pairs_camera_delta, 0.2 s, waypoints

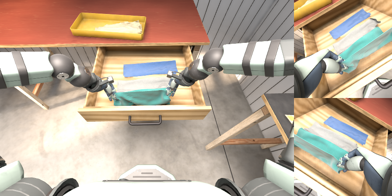R 97 -22 642, -38 75 54, 0 -58 81, 0, tips 15 39 105, 19 45 106, 4 34 103, -10 39 102. L -143 -2 631, 39 73 55, 5 58 -81, 0, tips 12 -41 104, 19 -43 106, 3 -40 106, -11 -38 102. Base. Head 0 58. Camera 1369, 0 -53 -85

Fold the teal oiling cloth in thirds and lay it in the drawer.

R: position x=-1 y=+2 z=+5 rotation rx=-0.8 ry=-0.2 rz=-0.4 grip=+1 thumb thumb_x=+4 thumb_y=+39 thumb_z=-27 index index_x=-5 index_y=-29 index_z=-17 middle middle_x=+1 middle_y=-8 middle_z=-5 ring ring_x=+0 ring_y=+1 ring_z=+0 | L: position x=+0 y=+5 z=+4 rotation rx=-1.1 ry=-0.2 rz=-0.4 thumb thumb_x=+7 thumb_y=-36 thumb_z=-26 index index_x=-4 index_y=+26 index_z=-15 middle middle_x=+1 middle_y=+14 middle_z=-8 ring ring_x=+0 ring_y=+0 ring_z=+0 | base forward=+0 left=+0 turn_left=+0.0
